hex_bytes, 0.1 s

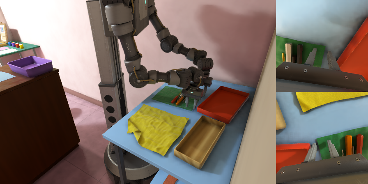R 280 601 859, -1 100 1, -83 -1 56, 36. L 384 602 1002, -1 100 1, 83 2 -56, 36. Base. Camera 623, -3 49 87, 100 7 0

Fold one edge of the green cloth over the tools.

80980E839800800800C128017FE83D800800800C12800800800
